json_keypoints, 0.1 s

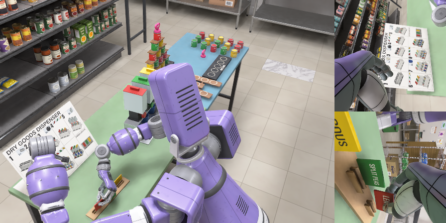R 449 114 54, 10 78 -62, -99 12 0, 0, tips 15 37 124, 24 53 125, 6 51 125, -10 40 62. L 589 243 367, 34 24 -91, -58 82 0, 68, tips 15 -5 125, 24 -88 125, 7 -88 125, -10 -40 66. Base. Camera -162 720 1248, 34 -70 -63, -89 -46 3
{"right": {"points": [436.9, 20.6, 127.8, 458.5, 113.2, 53.9, 438.7, 115.7, 53.9], "thumb": [15.2, 37.2, 123.8], "index": [23.6, 53.3, 124.8], "middle": [6.4, 51.0, 125.0], "ring": [-10.1, 40.3, 61.5]}, "left": {"points": [547.6, 214.1, 475.6, 563.3, 278.8, 366.4, 614.3, 206.9, 366.8], "thumb": [15.0, -5.0, 124.7], "index": [23.8, -88.0, 125.4], "middle": [6.8, -88.3, 125.2], "ring": [-10.2, -39.9, 65.8]}, "base": [0.0, 0.0, 0.000]}

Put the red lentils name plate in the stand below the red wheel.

{"right": {"points": [426.5, 21.8, 161.5, 457.7, 110.9, 86.8, 438.0, 115.5, 86.8], "thumb": [15.8, 47.2, 120.6], "index": [22.6, 48.9, 123.0], "middle": [6.0, 46.2, 122.6], "ring": [-10.1, 41.3, 58.6]}, "left": {"points": [547.5, 214.2, 475.4, 562.9, 279.2, 366.2, 614.3, 206.7, 366.6], "index": [23.7, -88.1, 125.3], "middle": [6.7, -88.5, 125.2], "ring": [-10.2, -40.0, 65.1]}, "base": [0.0, -0.1, 0.000]}
